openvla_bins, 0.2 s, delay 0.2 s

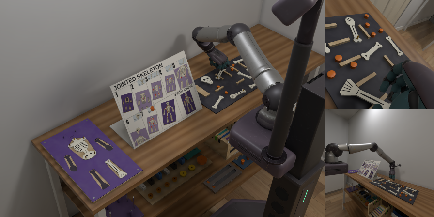R 295 -215 2217, 1 63 77, 92 29 -25, 11, tips 17 29 107, 18 65 108, 6 43 74, -10 41 66, -21 39 59. Base. Camera 1364, 0 -75 -66

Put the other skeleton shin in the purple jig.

127 129 129 128 128 128 28 128 128 128 128 128 128 128 128 128 128 128 128 128 128 128 128 128 128
